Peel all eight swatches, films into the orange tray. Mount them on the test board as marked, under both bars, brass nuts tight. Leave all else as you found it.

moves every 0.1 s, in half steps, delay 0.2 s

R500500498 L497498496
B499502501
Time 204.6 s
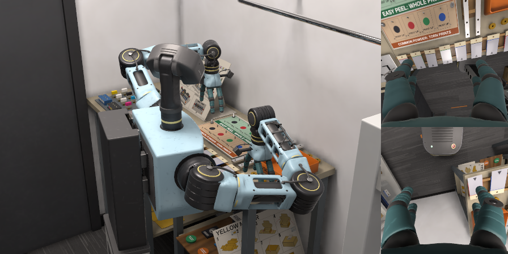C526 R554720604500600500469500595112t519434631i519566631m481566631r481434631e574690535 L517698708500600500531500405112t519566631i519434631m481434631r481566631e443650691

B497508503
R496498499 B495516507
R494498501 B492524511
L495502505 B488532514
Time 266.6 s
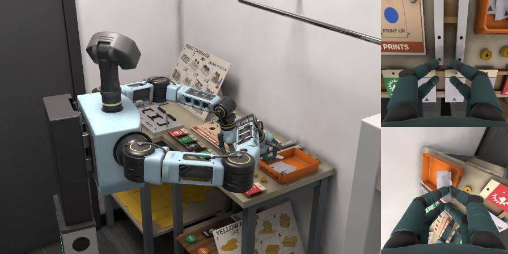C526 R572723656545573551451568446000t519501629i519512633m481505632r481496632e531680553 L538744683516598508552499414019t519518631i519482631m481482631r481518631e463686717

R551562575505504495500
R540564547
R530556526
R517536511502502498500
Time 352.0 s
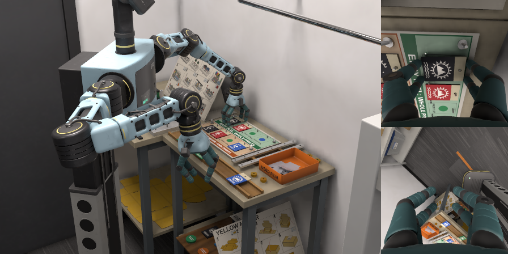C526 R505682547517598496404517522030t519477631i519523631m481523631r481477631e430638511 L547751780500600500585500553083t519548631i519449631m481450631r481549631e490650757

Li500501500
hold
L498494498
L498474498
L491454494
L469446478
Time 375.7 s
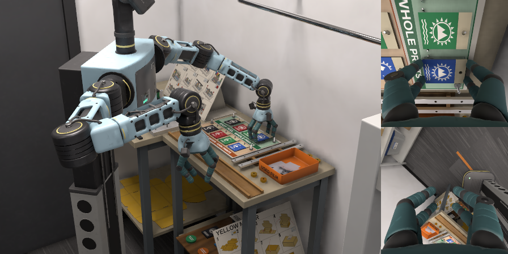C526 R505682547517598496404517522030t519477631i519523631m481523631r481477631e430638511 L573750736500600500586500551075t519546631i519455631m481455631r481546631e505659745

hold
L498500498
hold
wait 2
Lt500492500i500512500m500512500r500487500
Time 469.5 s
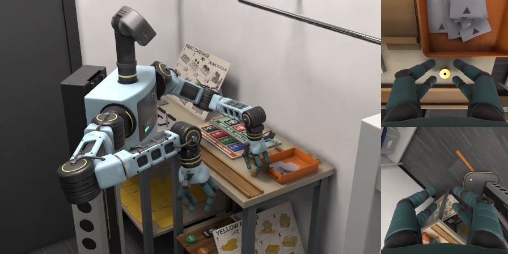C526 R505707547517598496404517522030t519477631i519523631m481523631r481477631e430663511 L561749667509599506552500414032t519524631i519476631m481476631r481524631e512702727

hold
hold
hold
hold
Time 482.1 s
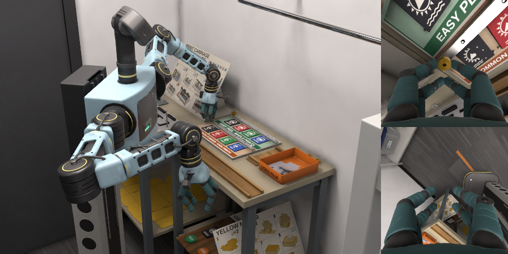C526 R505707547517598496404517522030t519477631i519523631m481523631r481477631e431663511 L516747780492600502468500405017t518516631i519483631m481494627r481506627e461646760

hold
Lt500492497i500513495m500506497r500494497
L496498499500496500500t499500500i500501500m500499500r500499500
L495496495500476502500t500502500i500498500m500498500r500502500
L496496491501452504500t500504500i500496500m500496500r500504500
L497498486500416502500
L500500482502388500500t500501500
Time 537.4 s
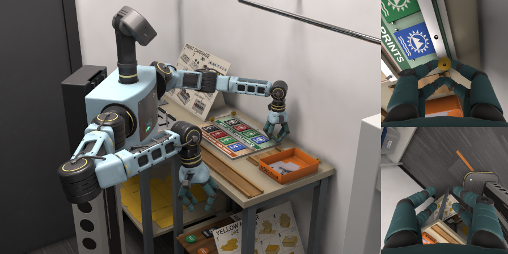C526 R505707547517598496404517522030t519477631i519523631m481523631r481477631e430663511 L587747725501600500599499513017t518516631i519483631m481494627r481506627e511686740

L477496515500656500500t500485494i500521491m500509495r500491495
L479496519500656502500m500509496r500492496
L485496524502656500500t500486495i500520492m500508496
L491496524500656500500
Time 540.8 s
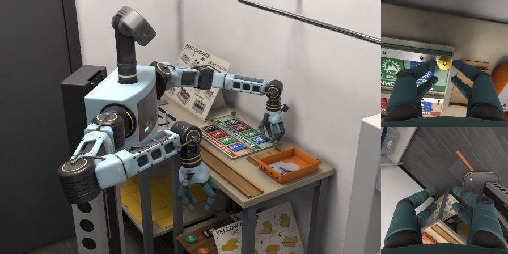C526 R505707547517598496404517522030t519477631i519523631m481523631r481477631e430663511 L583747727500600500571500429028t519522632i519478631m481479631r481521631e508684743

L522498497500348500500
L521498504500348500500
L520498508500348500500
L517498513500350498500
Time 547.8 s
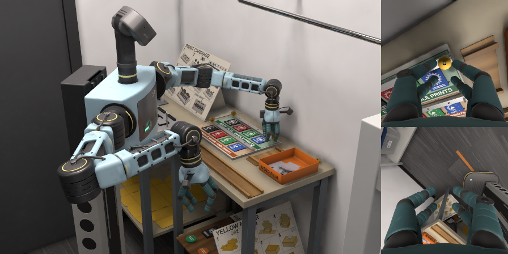C526 R505707547517598496404517522030t519477631i519523631m481523631r481477631e430663511 L581747728500600500529500404027t518521631i519479631m481479631r481521631e507683745

L515498483500354498500
L518498488500354498500
L519498492500354500500
L520498496500354500500
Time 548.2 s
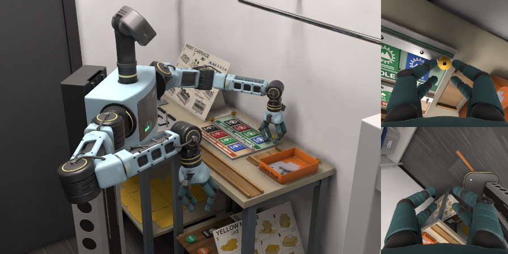C526 R505707547517598496404517522030t519477631i519523631m481523631r481477631e430663511 L584747726500600500591500458027t518521631i519479631m481478631r481521631e509685742

L521498502500354500500
L520498506500354498500
L519498510500354498500
L515498515500354500500
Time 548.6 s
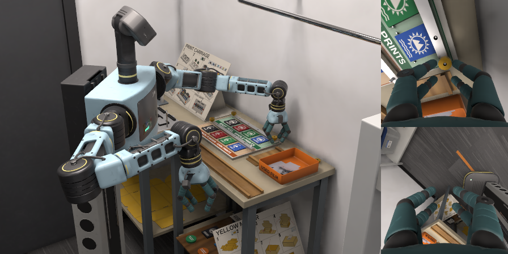C526 R505707547517598496404517522030t519477631i519523631m481523631r481477631e430663511 L588747726500600500592500539027t518521631i519479631m481478631r481521631e512687738

L512498516500354500500
L508498517500380500500e509510484
L504498509500424500500
hold
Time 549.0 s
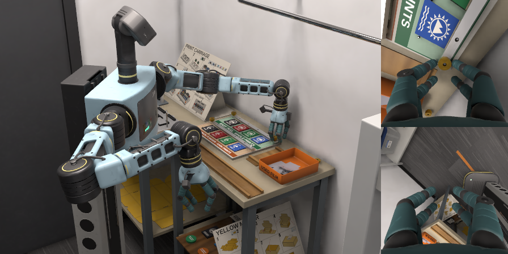C526 R505707547517598496404517522030t519477631i519523631m481523631r481477631e430663511 L590747728500600500536500593027t518521631i519479631m481478631r481521631e514687736

hold
hold
hold
Lt500494500i500506499m500505500r500494500
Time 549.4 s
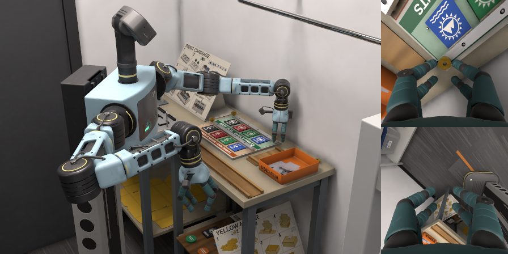C526 R505707547517598496404517522030t519477631i519523631m481523631r481477631e430663511 L591747729500600500521500598027t518521631i519479631m481478631r481521631e514688735

Lt500490500m500510500r500490500
L498500500502502498500t500498500i500506500m500507500r500495500
L498500498t500502499i500501500m500505500r500495500
L498500498500504500500t500492497i500509497m500507497r500493497
L498500498500510500500t500480492i500525488m500522488r500477488
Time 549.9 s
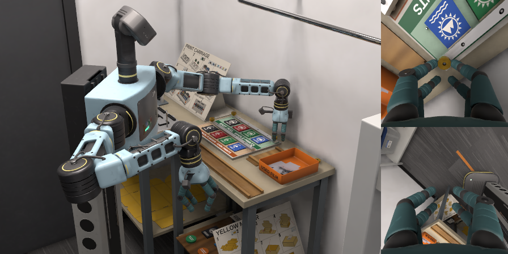C526 R505707547517598496404517522030t519477631i519523631m481523631r481477631e430663511 L591747729500600500522500598022t518519631i519481632m481486631r481514631e514688735

L494498493500548500500t500470486i500538477m500534477r500466477
L491498486500592500500t500469483i500542471m500531476r500468476
L484498483500626500500i500541472m500529478r500471478
L480498482500640500500t500471484
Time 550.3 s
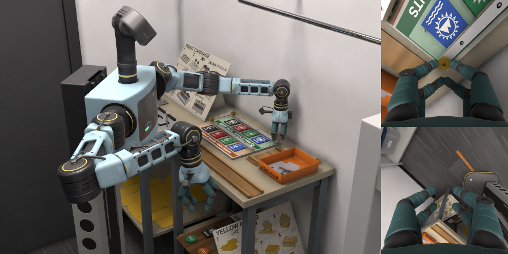C526 R505707547517598496404517522030t519477631i519523631m481523631r481477631e430663511 L590747728500600500543500590017t518516630i519483631m481495627r481505627e514688736

L476498485500644500500
L475498489500644500500
L472498494500644502500
L473498498500644502500
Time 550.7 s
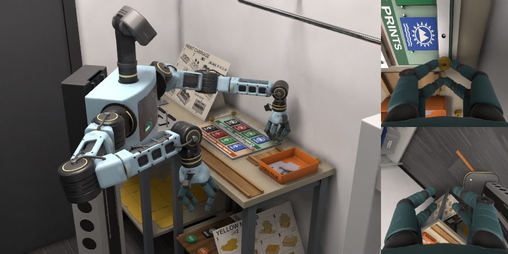C526 R505707547517598496404517522030t519477631i519523631m481523631r481477631e430663511 L588747726501600500595499531017t518516630i519483631m481495627r481505627e511687739

L472498504500644500500
L473496510500646500500
L476498513500646500500
L479498517500640500500
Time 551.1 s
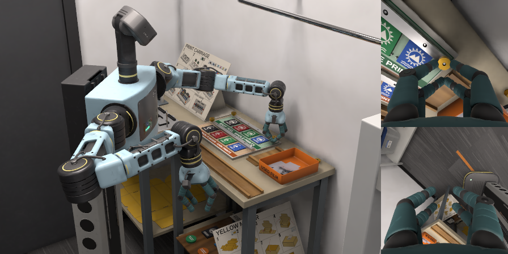C526 R505707547517598496404517522030t519477631i519523631m481523631r481477631e430663511 L584747726501600500587500451017t518516630i519483631m481495627r481505627e509685742

L485496515500616500500
L488496513500588500500
L492496510500568500500
L494496509500558500500
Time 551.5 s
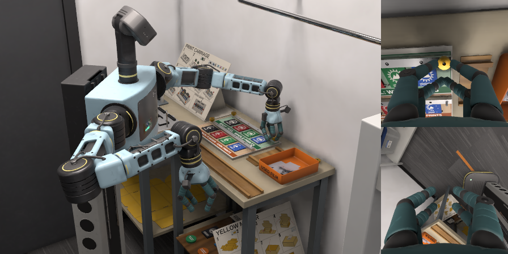C526 R505707547517598496404517522030t519477631i519523631m481523631r481477631e430663511 L582747728501600500535500406017t519516630i519483631m481495627r481505627e506683745

L494496509502556500500
L496496509502554500500
L495498507500544500500
L497498507500532500500
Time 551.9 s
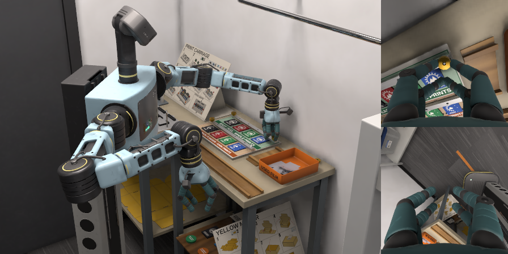C526 R505707547517598496404517522030t519477631i519523631m481523631r481477631e430663511 L581747730501600500504500400017t519516630i519483631m481495627r481505627e506683745

L497496505500524500500
L498498498500496500500
hold
Lt500473485i500541471
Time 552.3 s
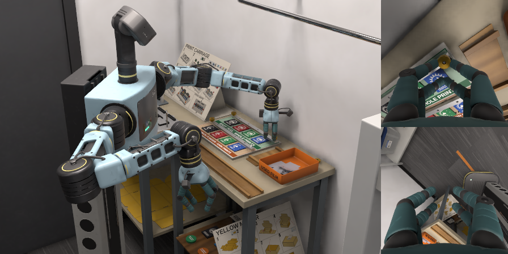C526 R505707547517598496404518522030t519477631i519523631m481523631r481477631e430663511 L580747730500600500489500401015t518515630i519483631m481495627r481505627e506683746

hold
hold
L503498504500516498500
L503498505500532498500
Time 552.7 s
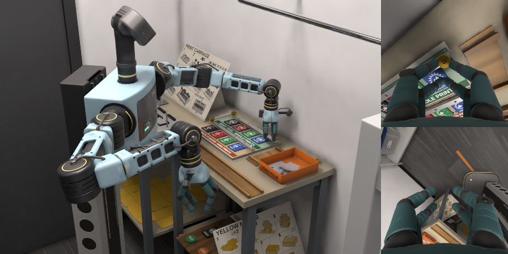C526 R505707547517598496404517522030t519477631i519523631m481523631r481477631e430663511 L580747730500600500494500400015t518514630i519483631m481495627r481505627e506683745

L504498507500546498500
L506498509500550498500
L508498509500552498500
L508498507500550498500
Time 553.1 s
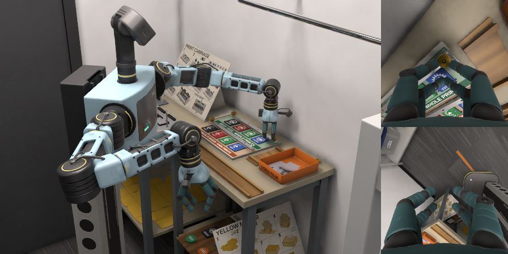C526 R505706547517598496404518522030t519477631i519523631m481523631r481477631e431663511 L580747731500600500474500404014t518514630i519484630m481495627r481505627e506683746

L509498504500538498500
hold
hold
Lt501474485i500538474
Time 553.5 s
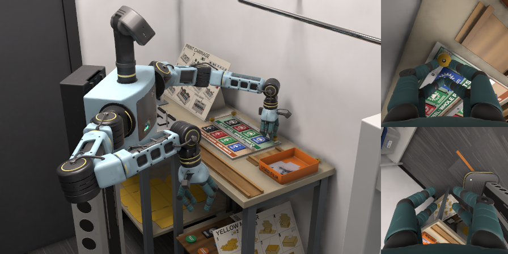C526 R505706547517598496404518522030t519477631i519523631m481523631r481477631e431663511 L580747733500600500453500412012t518513629i519486630m481495627r481505627e506682746

Lt502478488i500531478m500528479r500472479
L516494487500500498500t502480488i500529480m500527480r500473480
Lt502480489i500528481m500526481r500474481
Lt501481490i500527482m500526482r500474482
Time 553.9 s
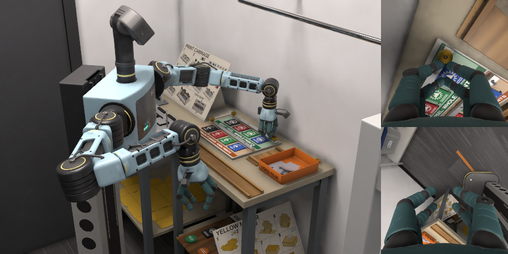C526 R504706548517598496404518522030t519477631i519523631m481523631r481477631e431663511 L579748734500600500452500413001t517509628i519492628m481495627r481505627e505682746

L503500495500500500500
hold
hold
L507500492t502482490i500528481m500527481r500473481
hold
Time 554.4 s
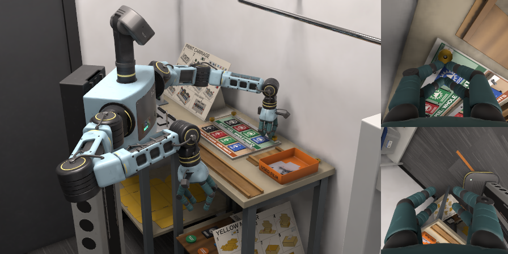C526 R505706547517598496404518522030t519477631i519523631m481523631r481477631e431663511 L579748735499600501451500413000t517504626i519493627m481495627r481505627e505682746

Lr500472481
Lt501490495
L499498496500500500500t501491495r500473481
Li500527480r500474480
Lt501492494i500526480m500526480
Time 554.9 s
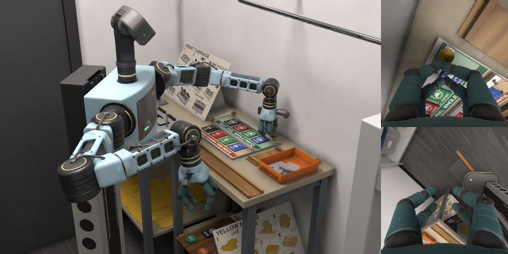C526 R505706547517598496404518522030t519477631i519523631m481523631r481477631e431663511 L579748735499600501451500413000t518499624i519493628m481495627r481504627e505682746

Lt501493494i500525480m500525480r500475480
Lt501494494r500476480
L498498498i500523482m500524481
Lt500495495i500522482m500523481r500477481
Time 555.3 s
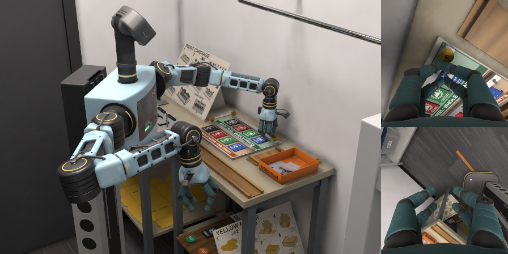C526 R505707547517598496404517522030t519477631i519523631m481523631r481477631e431663511 L579748735499600501451500413000t518499623i519494627m481495627r481504627e505682747

Lm500522482r500478482
Lt500495496i500520484m500521482r500479482
L503496493t500497497i500518486m500519484r500481484
L511494485499498496500t500507503i500506496m500506495r500494495
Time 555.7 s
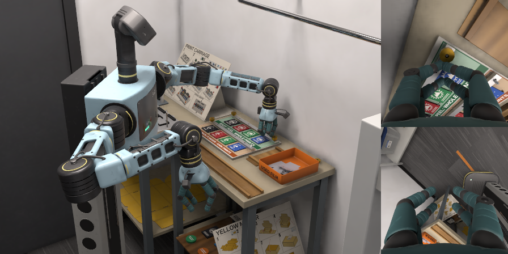C526 R505707547517598496404517522030t519477631i519523631m481523631r481477631e430663511 L579748735499600501451500413000t518501621i519494626m481495625r481505626e504682747

L518492480497496496500t500520507i500487504m500486504r500514504
L516494480t500525508i500478506m500476507r500524507
Lt500527509i500479506
L510500478500498498500t501526509i500488503m500487504r500513504
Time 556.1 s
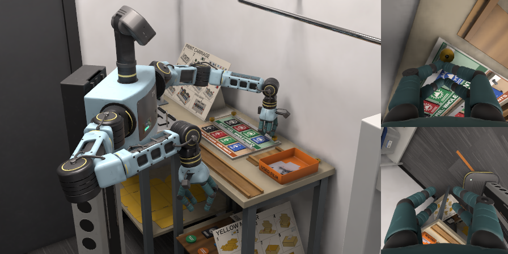C526 R505706548517598496404518522030t519477631i519523631m481523631r481477631e431663511 L579747735500600501452501412000t518504621i519492627m481493624r481507625e505682747

L507500474500492498500t502526509i500497500m500497501r500504501
L508500470500478498500t503527509m500501500r500499500
L509502467498456500500t504528509i500502499m500503500r500498500
L511506465498430500500t504528508i500502500m500503500r500497500
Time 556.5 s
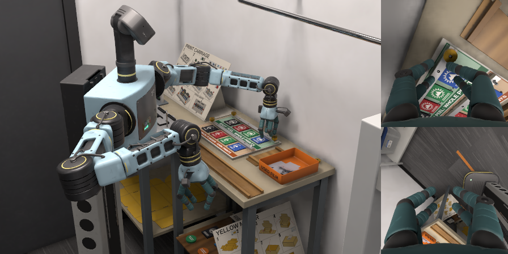C526 R505706548517598496404518522030t519477631i519523631m481523631r481477631e431663511 L580746736501600501454501411021t517510625i519473632m481473631r481527631e505682746

L508506478500408502500t502506501i500502500
L499500486500396500500t499490498i500502500m500502500r500498500
L494496489500392498500t499486497
L497496486500392498500t499490498i500502500m500502500r500499500
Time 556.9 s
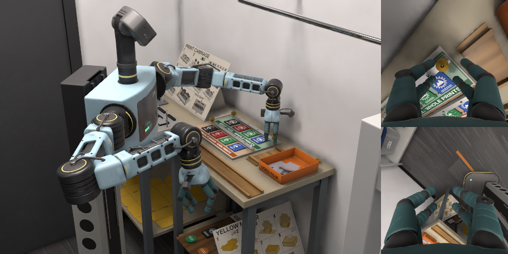C526 R506707546517599496404517523030t519477631i519523631m481523631r481477631e430663511 L583747729500600500493500400044t520535634i519476632m481476631r481524631e507683744

L503498485498406498500r500499500
L503500487498438500500r500499500
L503500493500468500500t500499500r500499500
Lt500498500i500501499m500501500r500499500
